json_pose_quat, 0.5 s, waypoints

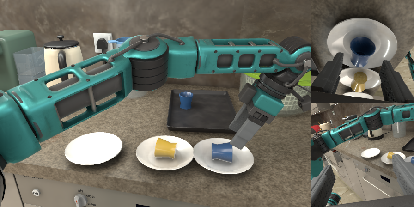R 377 -64 1172, -29 96 -7, 96 28 -4, 94. L 546 278 1003, -35 24 -91, -58 -82 0, 61. Camera 179 -118 1318, 35 84 -42, 92 -39 -1
{"right": {"position": [0.377, -0.064, 1.172], "rotation": [0.556, -0.449, -0.577, -0.395], "gripper": 0.094}, "left": {"position": [0.546, 0.278, 1.003], "rotation": [0.064, -0.930, 0.296, 0.207], "gripper": 0.061}}

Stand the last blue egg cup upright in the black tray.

{"left": {"position": [0.536, 0.287, 0.952], "rotation": [0.063, -0.930, 0.298, 0.207]}}
